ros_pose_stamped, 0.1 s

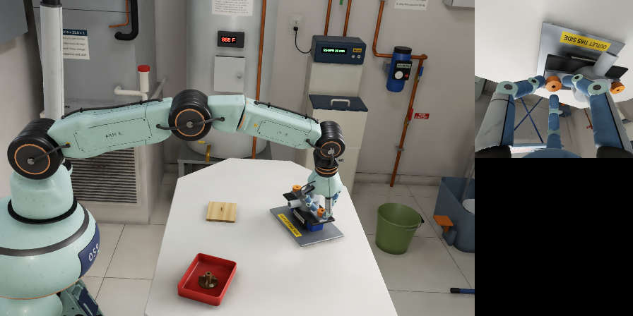R 714 122 100, 10 24 -97, -15 96 22, 33, tips 0 -24 146, 21 12 147, -21 12 147. Base. Camera 474 -980 807, -1 89 -45, 100 4 5
pose: {position: {x: 0.7136, y: 0.1221, z: 0.1001}, orientation: {x: -0.071, y: 0.989, z: 0.116, w: 0.061}}
gripper: {position: 0.0330}
thumb: {thumb_x: 0.0000, thumb_y: -0.0245, thumb_z: 0.1465}
index: {index_x: 0.0209, index_y: 0.0122, index_z: 0.1466}
middle: {middle_x: -0.0214, middle_y: 0.0124, middle_z: 0.1467}
base: {forward: 0.0000, left: 0.0000, turn_left: 0.000}

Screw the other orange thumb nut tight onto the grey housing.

pose: {position: {x: 0.7137, y: 0.1221, z: 0.0993}, orientation: {x: -0.304, y: 0.944, z: 0.098, w: 0.087}}
gripper: {position: 0.0331}
thumb: {thumb_x: 0.0000, thumb_y: -0.0247, thumb_z: 0.1465}
index: {index_x: 0.0209, index_y: 0.0120, index_z: 0.1469}
middle: {middle_x: -0.0214, middle_y: 0.0123, middle_z: 0.1467}
base: {forward: 0.0001, left: 0.0000, turn_left: 0.000}
